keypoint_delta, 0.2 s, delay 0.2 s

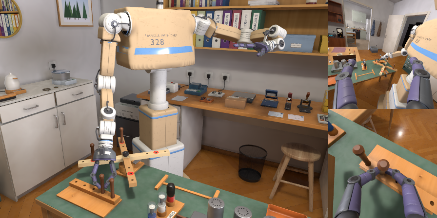R -236 606 813, 2 77 -64, -100 0 -3, 8, tips 0 -12 145, 0 12 146. L 416 110 1235, -84 7 -54, -54 -22 81, 126, tips 0 75 146, 0 -74 147. Base. Camera 666, 0 33 95, 100 -1 0

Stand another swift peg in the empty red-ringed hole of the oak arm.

R507458502493500499509500500t500516493i500476488 L500500500500500500500500501
